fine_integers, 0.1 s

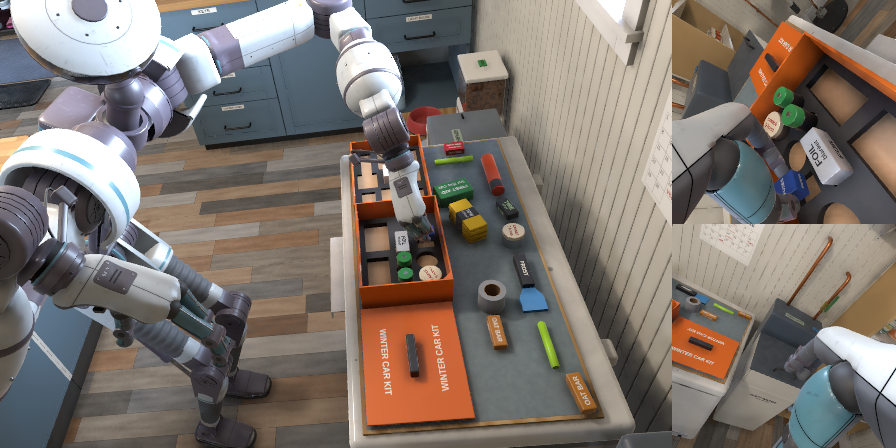R 426 -503 418, 0 -1 -100, 100 0 0, 119, tips 21 -14 152, 30 130 154, 6 130 155. L 708 61 79, 34 19 -92, -23 97 11, 11, tips 21 -36 153, 23 -79 155, 9 -56 79. Base. Camera 801 -865 1018, -22 69 -69, 97 19 -13
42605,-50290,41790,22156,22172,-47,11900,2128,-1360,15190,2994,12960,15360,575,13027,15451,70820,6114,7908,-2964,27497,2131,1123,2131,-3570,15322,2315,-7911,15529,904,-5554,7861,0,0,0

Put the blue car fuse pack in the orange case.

42616,-50302,41760,22159,22174,-49,11900,2124,-1353,15192,2996,12954,15362,572,13023,15453,70830,6106,7643,-3037,27476,2083,0,2227,-4528,15117,2425,-6956,15299,905,-5477,7913,-1,-5,-2
